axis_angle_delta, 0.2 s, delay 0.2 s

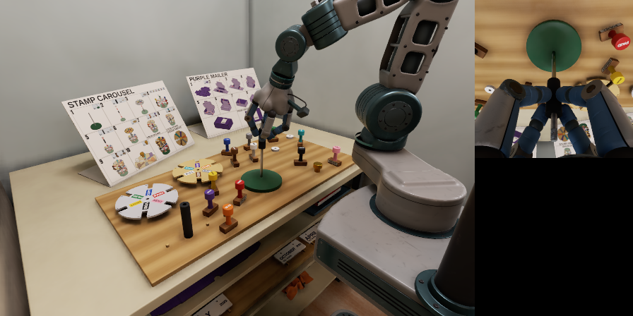R 462 46 179, 36 1 -93, 64 73 25, 18, tips 0 -18 156, 17 0 157, 0 20 158, -19 0 158. Base. Camera -85 543 452, 73 -53 -43, -60 -80 -2

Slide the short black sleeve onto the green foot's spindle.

position: -0.1 -0.1 -5.0; rotation: 0.01 -1.00 0.00 10.7; gripper: 0.4; thumb: 0.0 0.1 0.0; index: -0.4 0.1 -0.1; middle: 0.0 -0.6 -0.2; ring: 0.8 0.1 -0.4
